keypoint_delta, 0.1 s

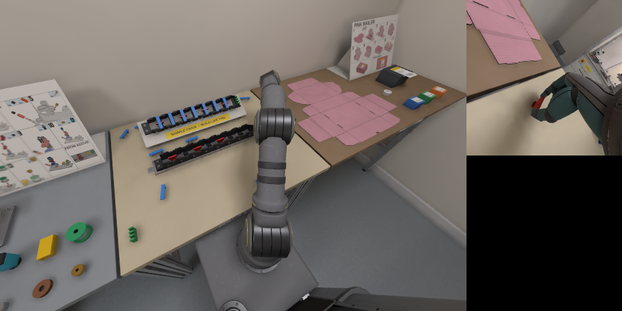R 225 500 542, 0 100 0, 75 0 -67, 16, tips 13 19 104, 12 59 105, 5 37 57. Base. Head -27 52. Camera 1375, 0 78 62, 100 0 0

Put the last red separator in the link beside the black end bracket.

R500487500511501490489501510t501513497i502487497m500500498 B500500500
